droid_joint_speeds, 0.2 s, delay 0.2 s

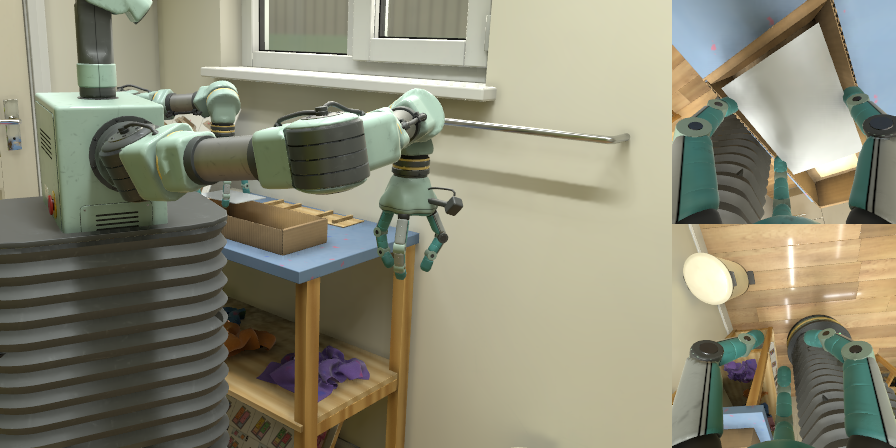R joints 115 69 -108 110 -117 113 18, 424 -391 125, -1 0 -100, -97 26 1, 52, tips 0 -35 147, 30 17 147, -29 17 147. L joints 89 72 -81 123 -126 120 31, 376 356 88, -2 0 -100, 94 35 -2, 118, tips 0 78 147, 52 -35 149, -50 -35 148. Torso joints 263. Base. Camera -206 -1296 483, 47 85 -26, 88 -48 2

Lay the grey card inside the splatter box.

[0.00, 0.00, 0.00, 0.00, 0.00, 0.00, 0.00, 0.63, 0.000, 0.000, 0.000, 0.000, 0.000, 0.000, 0.000, 0.000, 0.000, -0.26, 0.02, -0.03, 0.03, -0.06, -0.29, 0.15, 0.27, 0.000, 0.000, 0.000, 0.000, 0.000, 0.000, 0.000, 0.000, 0.000, 0.000, 0.000, 0.000, 0.00]
